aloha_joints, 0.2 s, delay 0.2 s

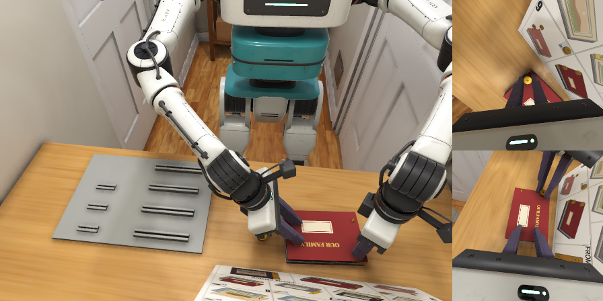R joints 79 13 -92 55 114 -60 -61, 576 44 43, -2 58 -82, 100 4 0, 34. L joints 91 19 -107 54 -79 77 -91, 605 182 42, 0 0 -100, 83 -55 0, 21. Torso joints 373. Base. Camera 902 -75 686, -65 -7 -76, -8 100 -2
[1.581, 0.336, -1.867, 0.935, -1.384, 1.341, -1.583, 0.16, 1.374, 0.222, -1.601, 0.951, 1.994, -1.039, -1.065, 0.26, 0.373, 0.000, 0.000, 0.000]

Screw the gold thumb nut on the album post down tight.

[1.571, 0.337, -1.844, 0.932, -1.404, 1.353, -2.481, 0.10, 1.372, 0.221, -1.604, 0.950, 1.991, -1.037, -1.063, 0.26, 0.373, 0.000, 0.000, 0.000]
